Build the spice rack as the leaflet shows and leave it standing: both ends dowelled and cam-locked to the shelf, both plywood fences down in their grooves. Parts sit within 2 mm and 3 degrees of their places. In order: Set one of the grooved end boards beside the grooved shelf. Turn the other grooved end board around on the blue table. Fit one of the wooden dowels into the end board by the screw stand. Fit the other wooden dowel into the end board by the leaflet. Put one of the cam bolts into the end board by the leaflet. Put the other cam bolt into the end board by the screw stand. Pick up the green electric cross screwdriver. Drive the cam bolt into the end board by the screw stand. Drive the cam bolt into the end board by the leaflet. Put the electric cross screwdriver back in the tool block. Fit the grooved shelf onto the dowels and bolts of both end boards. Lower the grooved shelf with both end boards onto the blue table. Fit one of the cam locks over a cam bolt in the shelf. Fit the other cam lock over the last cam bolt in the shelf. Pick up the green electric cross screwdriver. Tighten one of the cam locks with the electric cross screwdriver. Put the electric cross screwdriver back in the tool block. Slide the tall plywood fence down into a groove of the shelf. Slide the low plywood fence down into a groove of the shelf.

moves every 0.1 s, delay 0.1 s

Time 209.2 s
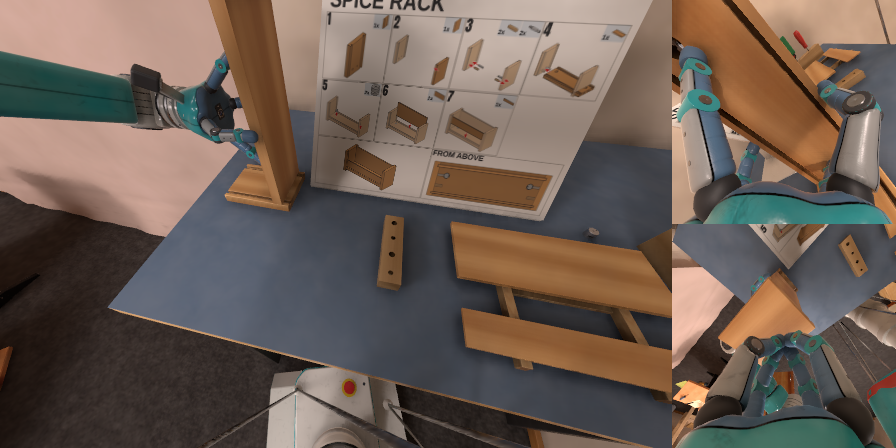C551 R475489330498600501478501403000t500494623i508500623m500506623r492500624e542448302 L477541332597500476476495403089t500552623i590500614m500450623r409500613e414503284 E495552

Rm500494497 L501498498
hold
hold
hold
R518500499500501500500t500502498i497500498m500496497r504500497
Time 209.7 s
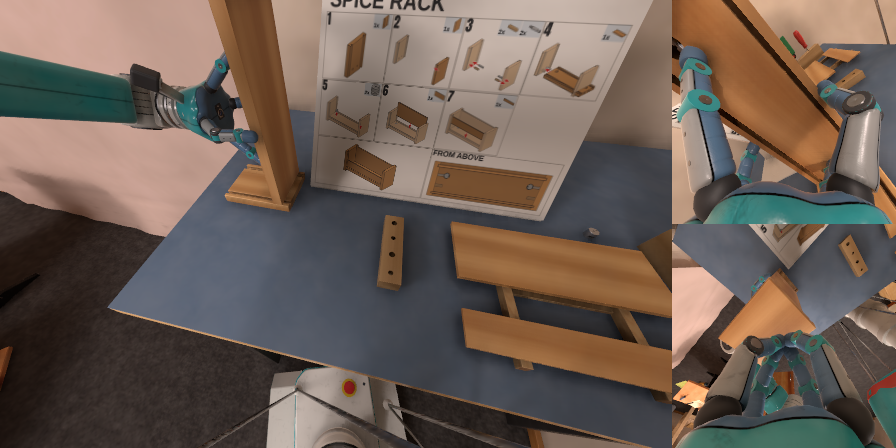C551 R475489330498600501478501403000t500494623i508500623m500506623r492500624e542448302 L477541332597500476476495403089t500552623i590500614m500450623r409500613e413503284 E495552

R537502499t500494500i505500500m500505500r495500500 L501497498
R551503499500502500500t500485500i514500501m500515500r486500500e553504514 L501494499
R556503498499503500500t500483500i516500501m500517500r484500500e557503510 L500489499
R558504498e560504505 L499481499
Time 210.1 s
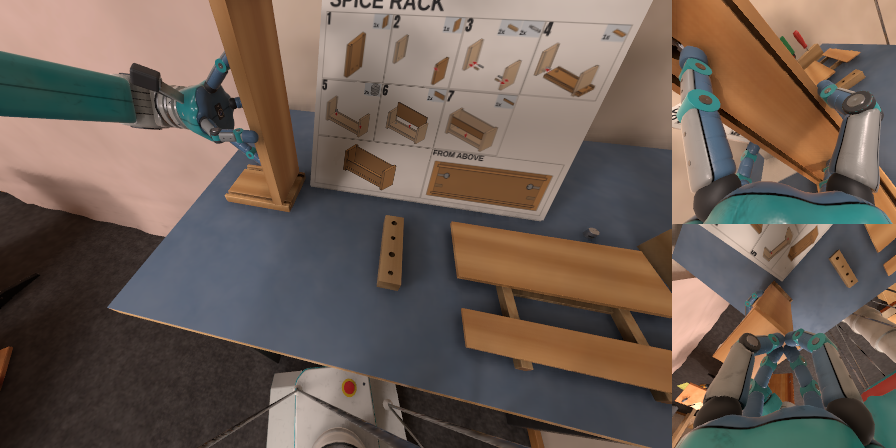C551 R489490330498600502476501403008t500489623i512500623m500510623r488500623e557449306 L477541331597500476476495403089t500552623i590500614m500450623r409500613e412503284 E495552

R558504498500502500500t500494500i506500500r493500500 L499475498501501501500
R559504498500503499500t500499500m500503500r498500500 L493475494505506504500
R559503498499503499500 L486480489510512508500
R558503499499502499500t500501500i499500500m500499500r501500500 L480487486513517511500
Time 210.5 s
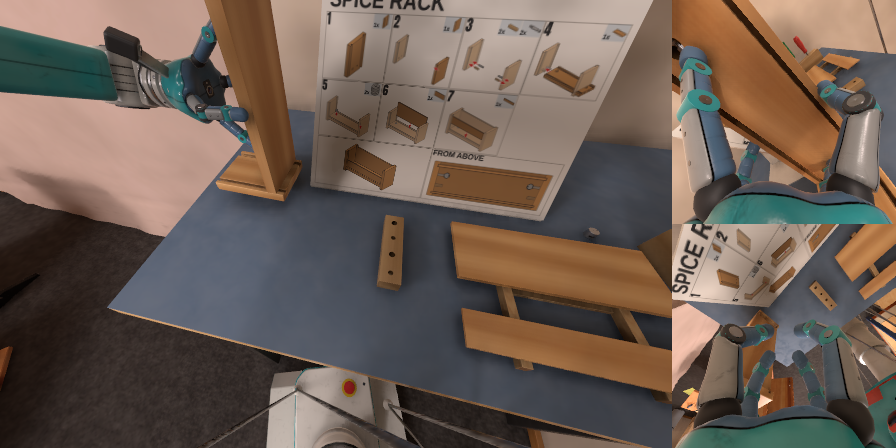C551 R515493330498600502472501404034t500476623i524500624m500523623r476500623e584451306 L476532331596503472472497404089t500552623i590500614m500450623r409500613e405497284 E495552

R558504499500502500500t500501500 L478491484516519512500
R559504498500502500500r501500500 L480494484518520510500
R559503498499503499500r501500500 L484496485519521508500
R559503498499503499500t500501500i499500499m500499500r501500500e543497473 L487499487520521506500
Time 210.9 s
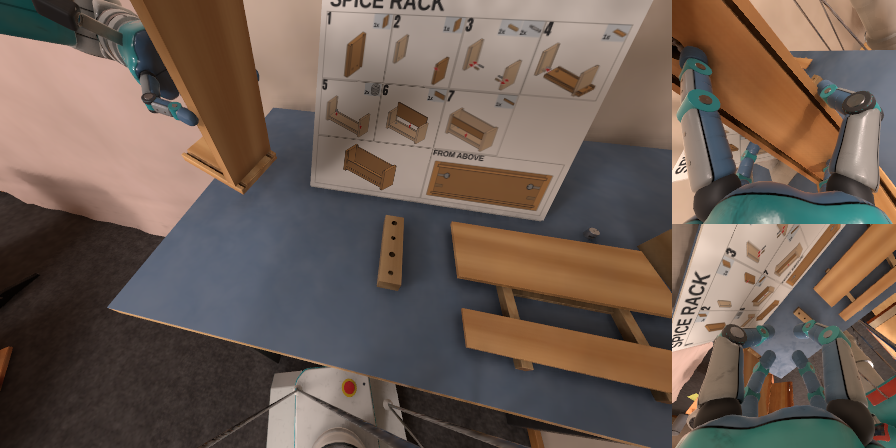C551 R541495329498600501469501405032t500477623i523500624m500523623r477500623e607454299 L466530324583526450446512417089t500552623i590500614m500450623r409500613e401486287 E495552

R559504498500502500500r501500500 L489500489521520504500
R559504498500502500500 L492501489521521503500
R558504498500503500500 L494501490521521502500
R558504499500503500500 L496502491520521500500
